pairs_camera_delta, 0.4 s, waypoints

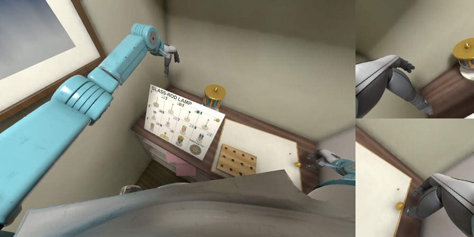R 663 218 597, -1 57 82, 61 -65 46, 20, tips 15 22 124, 15 71 126, 6 43 74. L -29 -259 602, 10 47 88, -47 80 -38, 96, tips 15 12 123, 21 -106 124, 4 -106 125. Base. Camera 701, 0 -57 -82

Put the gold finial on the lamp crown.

R: position x=+6 y=+15 z=+13 rotation rx=-0.4 ry=+1.9 rz=+1.6 thumb thumb_x=+0 thumb_y=+0 thumb_z=+0 index index_x=+0 index_y=+0 index_z=+0 middle middle_x=+0 middle_y=+0 middle_z=-1 | L: position x=+0 y=+0 z=+0
